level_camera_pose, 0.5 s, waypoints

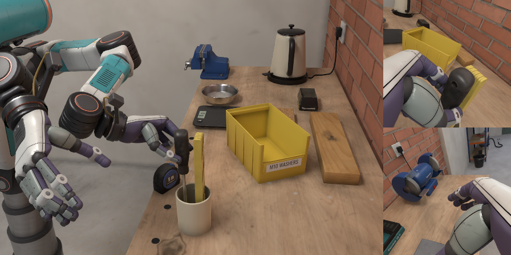R -158 317 456, 76 64 -10, -13 0 -99, 93, tips 15 -10 122, 21 103 119, 4 105 123, -13 105 119, -28 102 98. L -35 418 703, 72 58 -38, -46 0 -89, 27, tips 15 -23 122, 23 -64 123, 7 -64 123, -8 -30 73, -16 -31 63. Camera 616, -2 46 89, 100 3 0
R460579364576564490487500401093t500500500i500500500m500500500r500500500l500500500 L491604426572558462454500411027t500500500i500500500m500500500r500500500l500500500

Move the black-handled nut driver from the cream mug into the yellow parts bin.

L491586426571559462453500412012t502476492i498511497m499513495r500502493l500500495
